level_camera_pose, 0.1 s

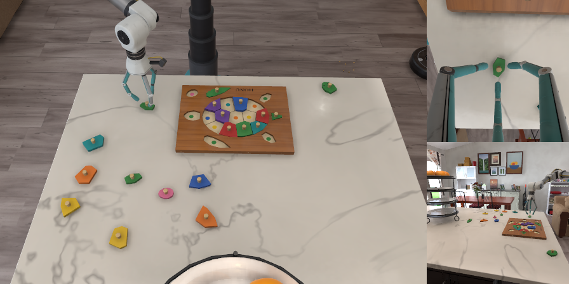R -251 968 924, 0 100 0, -50 0 -86, 50, tips 0 -32 199, 27 16 200, -27 16 199. Base. Camera 1013, 0 80 60, 100 0 0
R437742481500600500450500414050t500500500i500500500m500500500 B500500500

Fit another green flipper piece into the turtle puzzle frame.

R437743481500600500450500414044t500505500i495497500m504498500
